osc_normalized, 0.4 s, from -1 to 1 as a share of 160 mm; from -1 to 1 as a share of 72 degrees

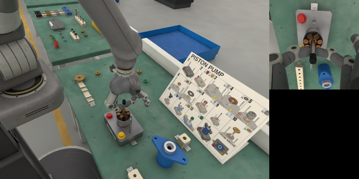R 344 -198 142, 1 0 -100, 99 -15 1, 8, tips 0 -19 158, 30 95 176, 0 12 159, -30 95 176. Base. Camera 49 -566 665, 51 54 -67, 77 -64 6

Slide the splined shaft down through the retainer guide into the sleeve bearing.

[-0.003, 0.005, -0.071, 0.000, 0.000, 0.000, 1.00, 0.000, 0.000, 0.000, 0.000, 0.000, 0.000, 0.000, 0.000, 0.000, 0.000, 0.000, 0.000, 0.000, 0.000, 0.000]
